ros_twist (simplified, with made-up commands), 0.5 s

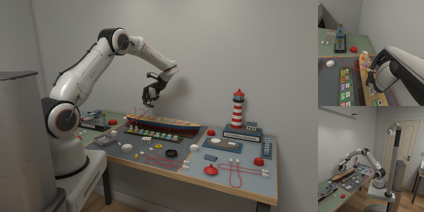R 698 -191 138, -12 20 -97, 83 56 2, 0, tips 24 52 154, 26 81 156, 9 64 89, -15 61 79, -31 60 72. Base. Camera -574 -410 534, 95 11 -29, 11 -99 -2

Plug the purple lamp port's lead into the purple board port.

twist: {linear: {x: 0.040, y: -0.031, z: -0.112}, angular: {x: 0.16, y: 0.12, z: -0.28}}
gripper: {position: 0.000}
thumb: {thumb_x: 0.000, thumb_y: 0.000, thumb_z: 0.000}
index: {index_x: 0.000, index_y: 0.000, index_z: 0.000}
middle: {middle_x: 0.000, middle_y: 0.000, middle_z: 0.000}
ring: {ring_x: 0.000, ring_y: 0.000, ring_z: 0.000}
little: {little_x: 0.000, little_y: 0.000, little_z: 0.000}
cmd_vel: {linear: {x: 0.000, y: 0.000}, angular: {z: 0.000}}
